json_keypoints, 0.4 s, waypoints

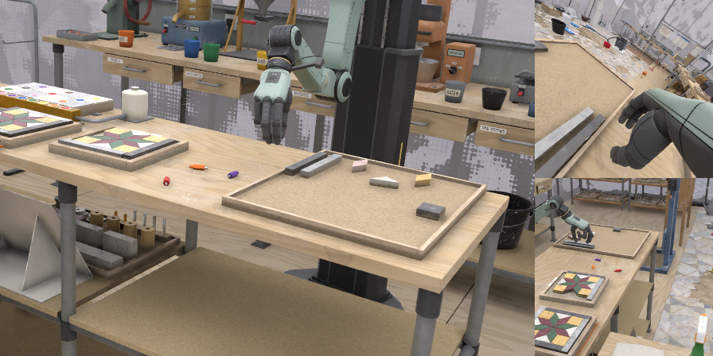R 529 155 95, -1 9 -100, 91 41 3, 47, tips 19 23 149, 30 89 150, 8 90 150, -13 49 80. Base. Camera 1836 1290 535, -71 -63 -31, -68 73 8
{"arm": {"points": [529.7, 143.9, 214.6, 497.9, 141.2, 94.1, 559.2, 169.1, 96.1], "thumb": [19.2, 23.1, 148.6], "index": [30.5, 89.4, 150.1], "middle": [8.3, 89.8, 149.9], "ring": [-13.4, 48.5, 79.8]}, "base": [0.0, 0.0, 0.000]}

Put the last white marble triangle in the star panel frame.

{"arm": {"points": [487.2, 264.8, 211.3, 455.2, 250.0, 91.7, 496.1, 304.2, 93.3], "thumb": [19.3, 22.7, 148.6], "index": [30.3, 89.5, 150.1], "middle": [8.3, 90.0, 150.0], "ring": [-13.4, 48.5, 80.2]}, "base": [0.0, 0.0, -0.001]}
